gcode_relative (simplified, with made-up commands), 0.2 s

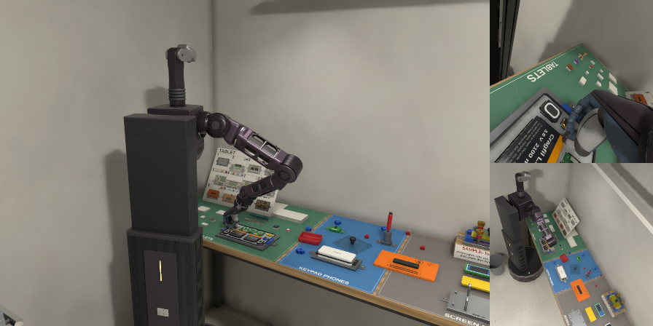R 185 -176 6, -3 -8 -100, 33 94 -9, 0, tips 15 33 90, 17 41 90, 6 37 59, -8 34 53, -18 33 47. Base. Camera -1351 -612 754, 94 23 -27, 24 -97 1

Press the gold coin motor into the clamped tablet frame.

G91 G1 X-0.2 Y0.3 Z-1.0 A3.0 B-1.2 C0.0 S0.0
M100 (thumb) 1.0 4.7 -2.1
M100 (index) 0.8 -3.6 -2.5
M100 (middle) 0.0 0.0 -1.0
M100 (ring) 0.0 0.5 -1.4
M100 (little) -0.2 1.0 -1.4
